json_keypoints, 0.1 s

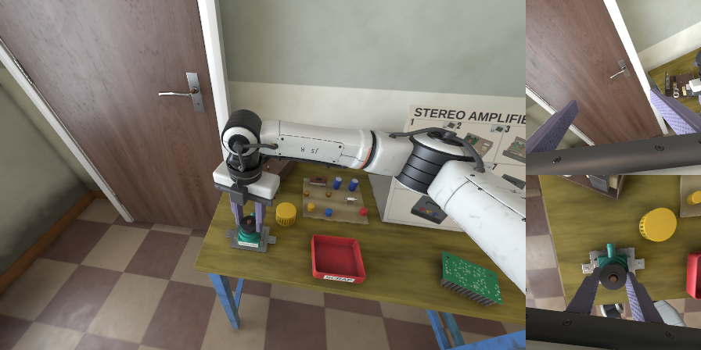R 453 -41 874, 0 0 -100, -55 -83 0, 45. L 360 305 1289, 92 -23 -32, -34 -88 -33, 128. Base. Head -11 43. Camera 151 -16 1317, 72 -14 -68, -19 -98 0
{"right": {"points": [452.5, -40.7, 993.7, 470.5, -13.6, 873.7, 434.7, -67.6, 873.7]}, "left": {"points": [249.8, 333.4, 1328.1, 334.5, 240.1, 1264.8, 385.0, 370.4, 1313.4]}, "base": [0.0, 0.0, 0.000], "head": [-0.193, 0.752]}

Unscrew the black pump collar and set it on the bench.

{"right": {"points": [452.4, -40.9, 994.5, 455.6, -13.6, 874.5, 449.3, -68.0, 874.5]}, "left": {"points": [249.7, 333.5, 1328.1, 334.4, 240.1, 1264.9, 385.0, 370.5, 1313.4]}, "base": [-0.1, 0.0, 0.000]}
